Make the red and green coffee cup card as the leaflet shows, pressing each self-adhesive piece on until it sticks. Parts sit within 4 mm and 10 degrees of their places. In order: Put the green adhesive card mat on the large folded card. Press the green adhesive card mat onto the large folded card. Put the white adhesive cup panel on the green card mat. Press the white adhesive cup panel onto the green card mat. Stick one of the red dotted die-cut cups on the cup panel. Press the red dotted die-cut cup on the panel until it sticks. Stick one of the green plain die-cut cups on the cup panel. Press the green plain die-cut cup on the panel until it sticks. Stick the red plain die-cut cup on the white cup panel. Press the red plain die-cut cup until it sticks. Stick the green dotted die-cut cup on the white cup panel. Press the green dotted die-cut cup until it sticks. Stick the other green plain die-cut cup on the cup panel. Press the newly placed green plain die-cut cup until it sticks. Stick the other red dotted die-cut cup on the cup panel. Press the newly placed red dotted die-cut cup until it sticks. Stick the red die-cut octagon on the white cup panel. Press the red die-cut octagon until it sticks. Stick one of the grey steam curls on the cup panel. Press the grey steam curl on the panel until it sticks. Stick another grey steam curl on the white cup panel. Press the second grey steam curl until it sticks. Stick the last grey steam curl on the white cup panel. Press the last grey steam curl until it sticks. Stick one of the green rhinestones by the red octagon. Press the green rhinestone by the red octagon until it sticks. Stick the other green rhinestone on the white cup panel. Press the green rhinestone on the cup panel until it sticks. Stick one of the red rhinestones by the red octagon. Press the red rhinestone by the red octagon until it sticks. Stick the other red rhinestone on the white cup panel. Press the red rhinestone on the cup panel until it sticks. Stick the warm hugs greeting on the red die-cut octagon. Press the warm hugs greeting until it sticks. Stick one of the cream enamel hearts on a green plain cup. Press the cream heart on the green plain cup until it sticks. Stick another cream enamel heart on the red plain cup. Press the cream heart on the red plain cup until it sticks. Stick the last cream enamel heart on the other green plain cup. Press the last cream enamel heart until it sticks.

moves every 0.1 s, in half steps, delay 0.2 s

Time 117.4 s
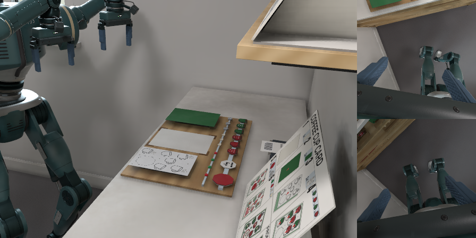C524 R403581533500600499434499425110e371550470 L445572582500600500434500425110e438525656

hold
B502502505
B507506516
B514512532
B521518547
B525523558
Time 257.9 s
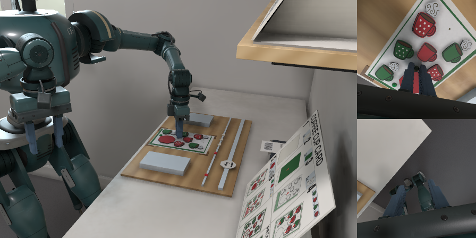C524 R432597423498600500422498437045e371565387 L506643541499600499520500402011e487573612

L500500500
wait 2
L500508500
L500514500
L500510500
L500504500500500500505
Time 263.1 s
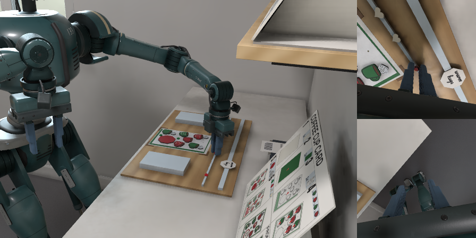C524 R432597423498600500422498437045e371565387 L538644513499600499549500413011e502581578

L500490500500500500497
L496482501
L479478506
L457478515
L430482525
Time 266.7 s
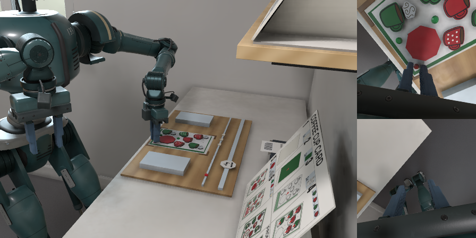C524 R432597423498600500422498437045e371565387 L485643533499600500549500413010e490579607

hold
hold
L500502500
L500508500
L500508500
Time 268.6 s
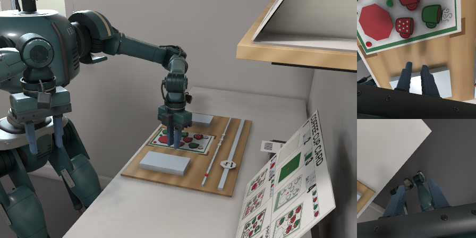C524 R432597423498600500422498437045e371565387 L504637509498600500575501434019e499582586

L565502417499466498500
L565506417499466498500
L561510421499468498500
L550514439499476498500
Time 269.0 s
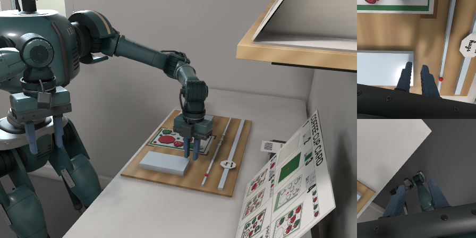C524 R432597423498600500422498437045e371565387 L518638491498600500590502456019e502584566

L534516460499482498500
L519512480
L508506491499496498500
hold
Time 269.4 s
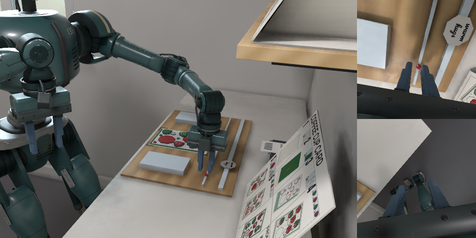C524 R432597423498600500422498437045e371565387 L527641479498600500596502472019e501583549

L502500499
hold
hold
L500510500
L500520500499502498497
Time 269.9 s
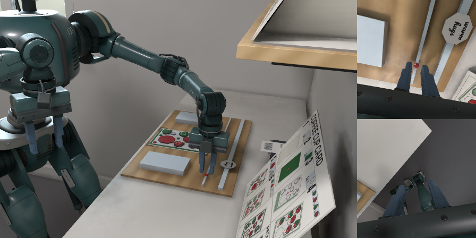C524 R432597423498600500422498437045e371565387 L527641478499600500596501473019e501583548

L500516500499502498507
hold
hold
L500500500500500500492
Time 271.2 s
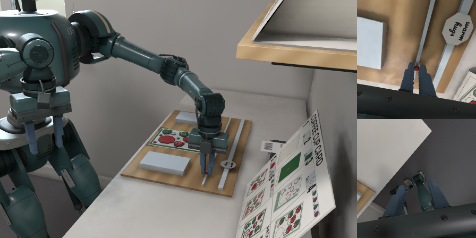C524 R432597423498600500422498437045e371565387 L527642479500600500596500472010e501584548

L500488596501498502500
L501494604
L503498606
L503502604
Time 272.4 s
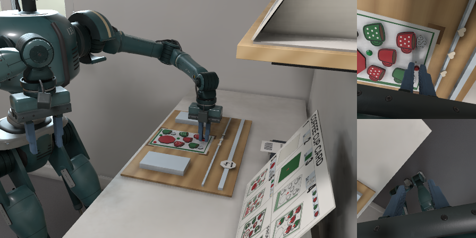C524 R432597423498600500422498437045e371565387 L528643534499600499596500472010e494579599

hold
hold
L500508500
L498514501
L498512501
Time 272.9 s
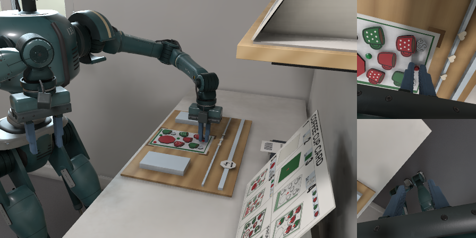C524 R432597423498600500422498437045e371565387 L529643534500600500596500472010e494579600

L500504500500500500505
hold
hold
hold
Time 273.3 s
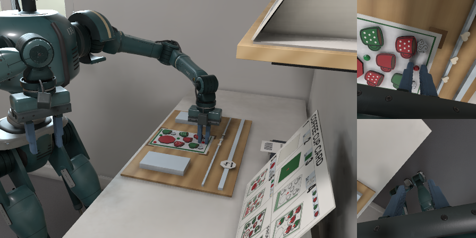C524 R432597423498600500422498437045e371565387 L528645534500600500596500472016e494580600

L500500500
L500492500
L500486500
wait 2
L500500500500500500484
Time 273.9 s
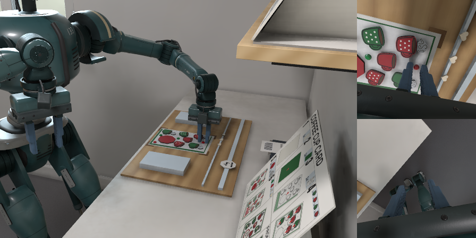C524 R432597423498600500422498437045e371565387 L528644534499600500596500472015e494579600

hold
hold
hold
hold
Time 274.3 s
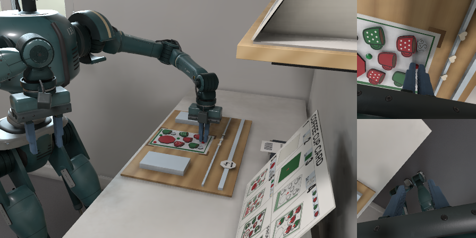C524 R432597423498600500422498437045e371565387 L528643534499600500596500472006e494579600

L500506500
L500510500
hold
hold
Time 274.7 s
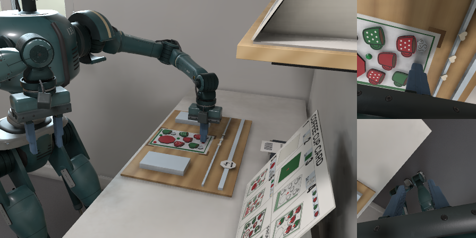C524 R432597423498600500422498437045e371565387 L528644535500600500596500472000e494579600

hold
L500494500
L501482498500500500540
L511474480500500500540
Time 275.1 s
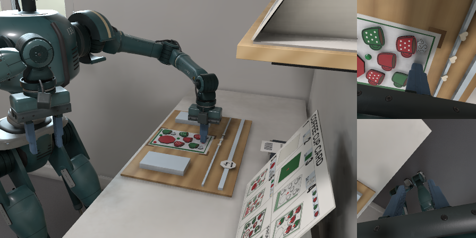C524 R432597423498600500422498437045e371565387 L528644534500600500596500472000e494579600

L519474461500500500540
L529480437500500500540
L536486420500500500540
L542492412
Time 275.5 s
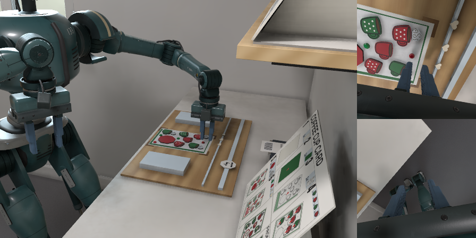C524 R432597423498600500422498437045e371565387 L531639529499600500596500472023e496579596

L542498412
L542504412
L539508415
L530512434
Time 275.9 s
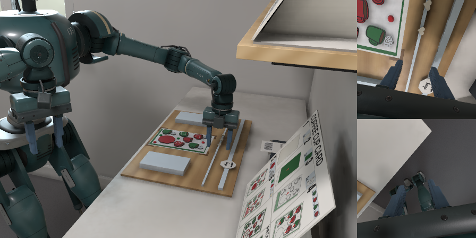C524 R432597423498600500422498437045e371565387 L540638509499600499596501472058e502581577

L521516458
L513512479
L504506493
L501502498
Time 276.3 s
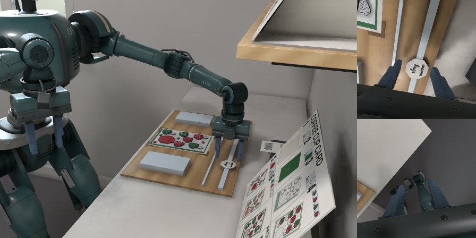C524 R432597423498600500422498437045e371565387 L546640497499600499596501472058e503581558

hold
hold
hold
L500512500
L499522498500502500494
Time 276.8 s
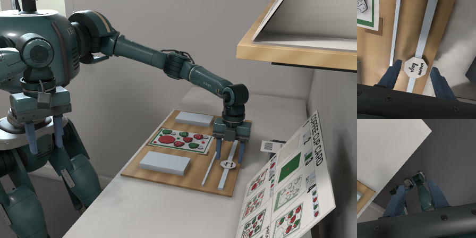C524 R432597423498600500422498437045e371565387 L546641496499600499596501472058e503581557

L499518498
hold
L500500500500500500504
hold
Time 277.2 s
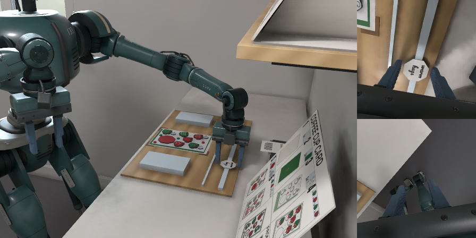C524 R432597423498600500422498437045e371565387 L546644496499600499596501471058e502583556

hold
L500500500500500500490
hold
hold
hold
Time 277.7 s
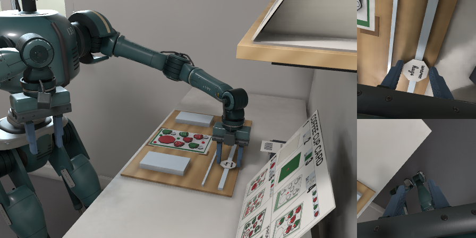C524 R432597423498600500422498437045e371565387 L546644496499600499596501471052e502583556

L500498500
L500490500
L497482503
L484478515
L465478530
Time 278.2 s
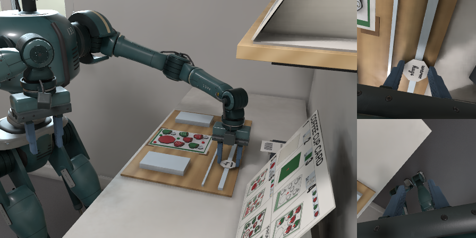C524 R432597423498600500422498437045e371565387 L546643496499600499596501471047e502582556

L444482549
L429486562
L422492566501498502500
L420496566
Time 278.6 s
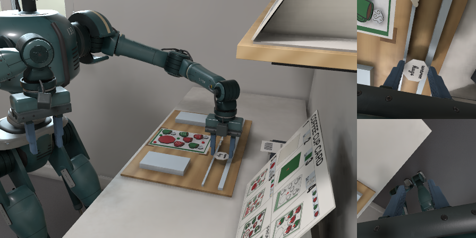C524 R432597423498600500422498437045e371565387 L539639502500600499596500471047e503582568

L421498568
L421500568
L421502568
L422506566
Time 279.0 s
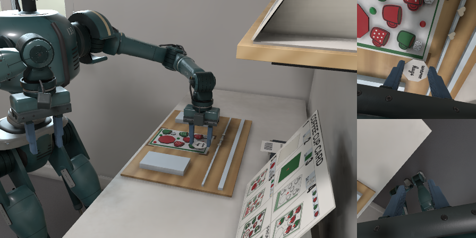C524 R432597423498600500422498437045e371565387 L522637517500600500596500472047e499581588

L422512566
L426516565
L444518549
L465520530
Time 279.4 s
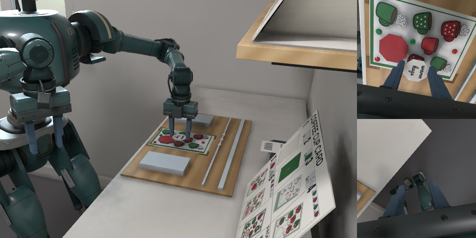C524 R432597423498600500422498437045e371565387 L505638531500600500596500472047e491578605

L482516516
L492508507
hold
hold
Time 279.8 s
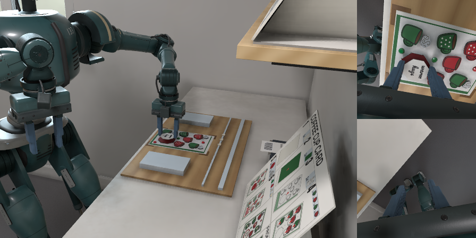C524 R432597423498600500422498437045e371565387 L496642539500600500596500472047e486576612

hold
L499508498
L501514498
L501510498500502500500
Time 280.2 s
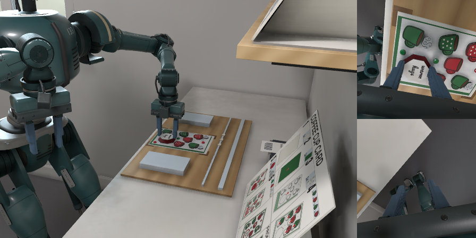C524 R432597423498600500422498437045e371565387 L496642539500600500596500472047e486576613

L499502498500502500514
L500500500500500500503
L500500500
L500496500
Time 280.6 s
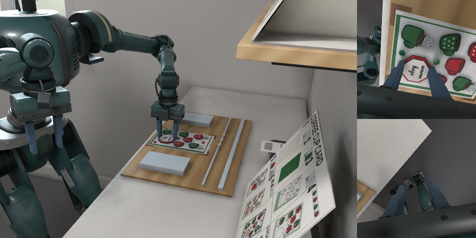C524 R432597423498600500422498437045e371565387 L496644539499600500596501471050e486577612

L500492500
L499494496
L498498492
hold
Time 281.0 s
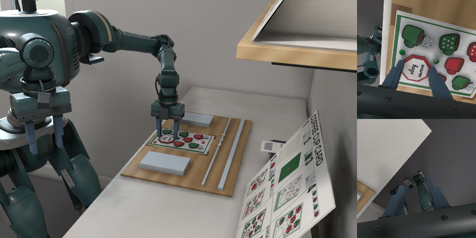C524 R432597423498600500422498437045e371565387 L496643539499600500596501472050e486576612

hold
hold
L500500500500500500465
hold
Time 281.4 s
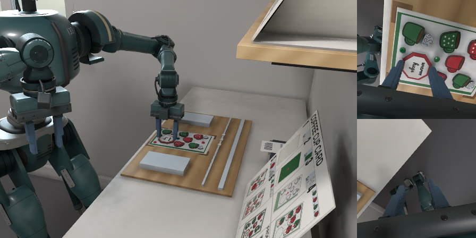C524 R432597423498600500422498437045e371565387 L495643538499600500596501472050e487577611

hold
hold
hold
hold
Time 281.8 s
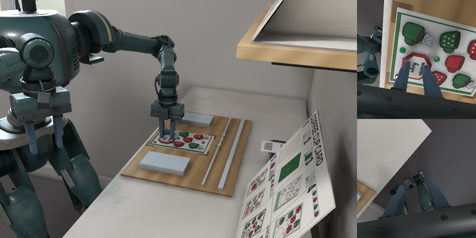C524 R432597423498600500422498437045e371565387 L495643538499600500596501472021e487577611

L500502500
L500506500
L500508500
hold
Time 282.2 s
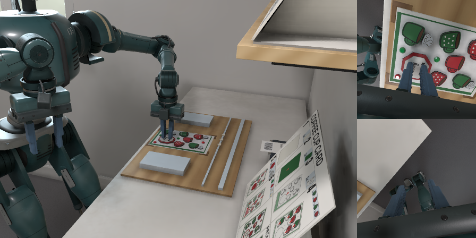C524 R432597423498600500422498437045e371565387 L496643538499600500596501472015e487577611

hold
L500494500
L504484499500500500508
L524476495
L548474492
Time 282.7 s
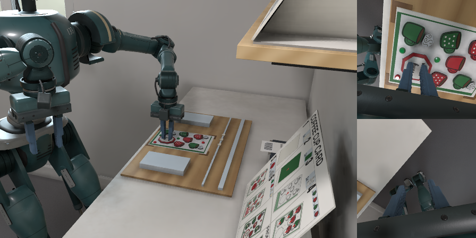C524 R432597423498600500422498437045e371565387 L495644538499600500596501472015e487577611

L577480485e520494477
L599488480
L608494477
L609498479
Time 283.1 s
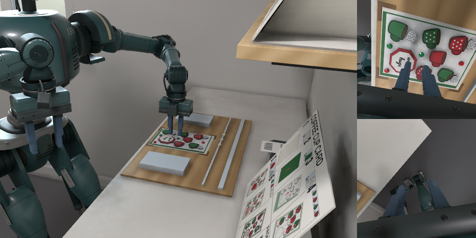C524 R432597423498600500422498437045e371565387 L505638536499600500596501472023e489576609

L607504480
L602508479
L581514484
L553518490
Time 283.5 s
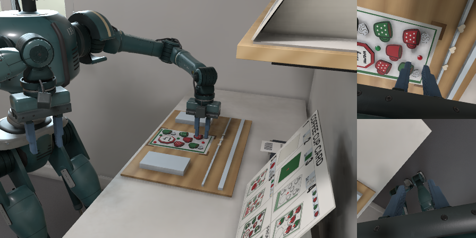C524 R432597423498600500422498437045e371565387 L529638531499600500596501472023e495578598

L528514496
L512506498
hold
hold
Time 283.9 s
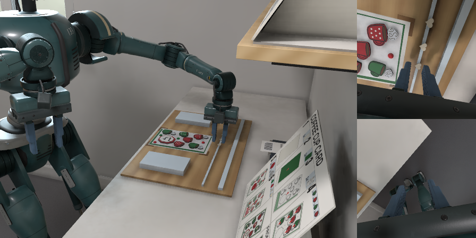C524 R432597423498600500422498437045e371565387 L542641529499600500596501472023e499580589

hold
hold
L499510498498498501500
L499518498498498501494
L499516498500498500500
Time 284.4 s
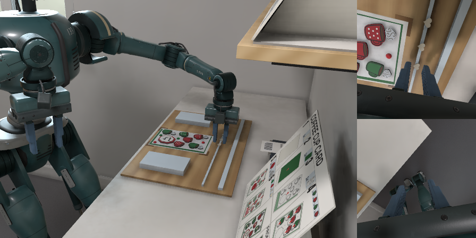C524 R432597423498600500422498437045e371565387 L542641529499600500596500472023e499580589

hold
hold
L500498500500500500491
hold
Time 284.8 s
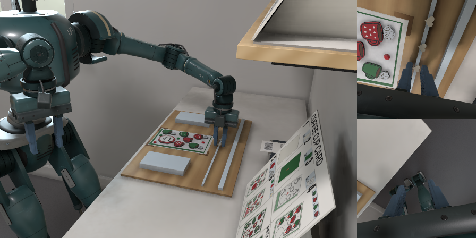C524 R432597423498600500422498437045e371565387 L542644528499600499596500473017e498581589

L500500500
hold
L500498500
L500490500
L498482501
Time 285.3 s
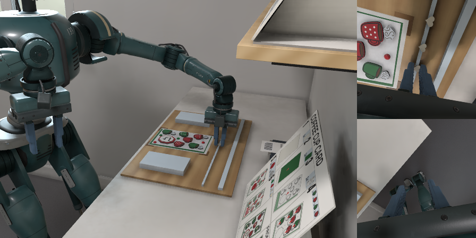C524 R432597423498600500422498437045e371565387 L542644528499600499596500473012e498581589

L485476500500506500500
L470474499500512500500
L448478499500516500500
L430486498501518502500
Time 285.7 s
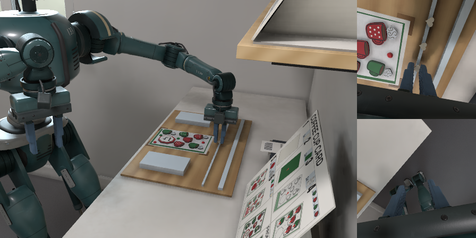C524 R432597423498600500422498437045e371565387 L541640528499600499596500471012e498580590

L422500499501520502500
L426514498501522502500
L448522499501518502500
L471524501498510501500
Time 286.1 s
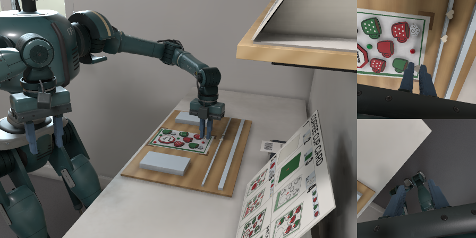C524 R432597423498600500422498437045e371565387 L527637528500600499591500459012e496579596

L487518500498506501500
L496508499
hold
hold
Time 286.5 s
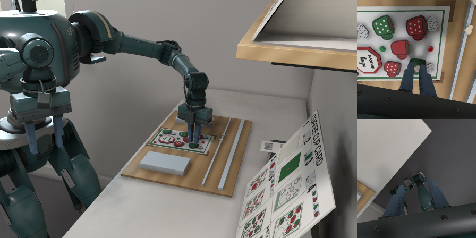C524 R432597423498600500422498437045e371565387 L519642528499600499587500450012e494580599

hold
L499508498
L499516498
hold
L502504499500502500515
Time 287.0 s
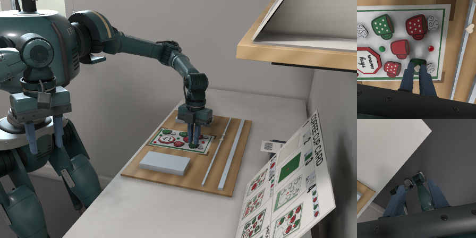C524 R432597423498600500422498437045e371565387 L519642528499600499587500450012e494580598

L502500499500502500503
L502500499500500500500
L502496499
L498490501
